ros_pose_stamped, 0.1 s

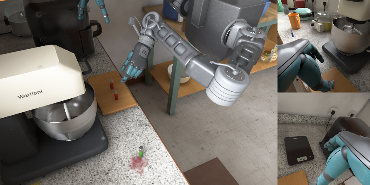R 575 -53 303, 10 13 -99, 72 -69 -2, 96, tips 15 -12 123, 21 106 124, 4 106 125, -13 107 122. L 534 135 148, 54 -22 -81, -36 -93 1, 36, tips 15 -11 124, 15 -82 125, 7 -43 74, -10 -40 66. Camera 756 766 669, -30 -67 -68, -91 41 0
right_pose: {position: {x: 0.5750, y: -0.0529, z: 0.3031}, orientation: {x: -0.916, y: -0.392, z: -0.073, w: 0.040}}
right_gripper: {position: 0.0960}
right_thumb: {thumb_x: 0.0149, thumb_y: -0.0120, thumb_z: 0.1231}
right_index: {index_x: 0.0211, index_y: 0.1056, index_z: 0.1242}
right_middle: {middle_x: 0.0039, middle_y: 0.1063, middle_z: 0.1253}
right_ring: {ring_x: -0.0126, ring_y: 0.1067, ring_z: 0.1216}
left_pose: {position: {x: 0.5338, y: 0.1352, z: 0.1485}, orientation: {x: 0.937, y: -0.173, z: 0.298, w: 0.062}}
left_gripper: {position: 0.0361}
left_thumb: {thumb_x: 0.0151, thumb_y: -0.0114, thumb_z: 0.1242}
left_index: {index_x: 0.0149, index_y: -0.0818, index_z: 0.1254}
left_middle: {middle_x: 0.0066, middle_y: -0.0431, middle_z: 0.0742}
left_ring: {ring_x: -0.0099, ring_y: -0.0402, ring_z: 0.0660}

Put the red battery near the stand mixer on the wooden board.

right_pose: {position: {x: 0.5751, y: -0.0528, z: 0.3032}, orientation: {x: -0.916, y: -0.392, z: -0.073, w: 0.039}}
left_pose: {position: {x: 0.5234, y: 0.1388, z: 0.1805}, orientation: {x: 0.936, y: -0.177, z: 0.297, w: 0.064}}
left_gripper: {position: 0.0362}
left_thumb: {thumb_x: 0.0151, thumb_y: -0.0113, thumb_z: 0.1240}
left_index: {index_x: 0.0149, index_y: -0.0820, index_z: 0.1253}
left_middle: {middle_x: 0.0066, middle_y: -0.0432, middle_z: 0.0737}
left_ring: {ring_x: -0.0099, ring_y: -0.0402, ring_z: 0.0654}
